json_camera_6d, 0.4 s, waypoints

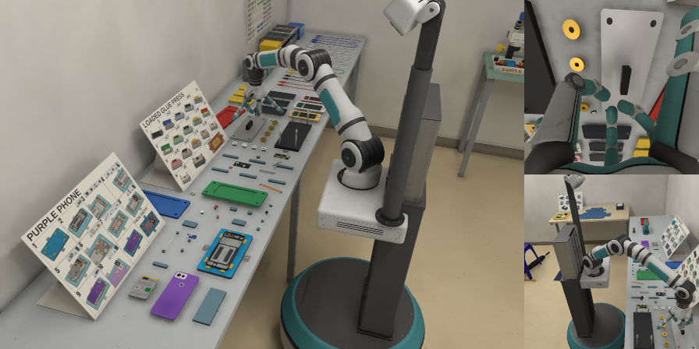R -31 -275 2073, -1 83 56, -33 -53 78, 18, tips 0 -17 133, 113 -37 129, 10 14 133, -10 14 133, -113 -37 129. Base. Camera 1033, 1 -82 -57
{"arm": {"position": [-0.031, -0.275, 2.073], "rotation": [-0.942, 0.180, -0.283, -0.335, -0.532, 0.778], "gripper": 0.018, "thumb": [0.000, -0.017, 0.133], "index": [0.113, -0.037, 0.129], "middle": [0.010, 0.014, 0.133], "ring": [-0.010, 0.014, 0.133], "little": [-0.113, -0.037, 0.129]}, "base": [0.000, 0.000, 0.000]}

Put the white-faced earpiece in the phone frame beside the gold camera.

{"arm": {"position": [-0.030, -0.273, 2.091], "rotation": [-0.943, 0.180, -0.280, -0.333, -0.539, 0.774], "gripper": 0.019, "thumb": [0.000, -0.017, 0.133], "index": [0.113, -0.037, 0.129], "middle": [0.011, 0.015, 0.133], "ring": [-0.010, 0.014, 0.133], "little": [-0.113, -0.037, 0.129]}, "base": [0.000, 0.000, 0.000]}
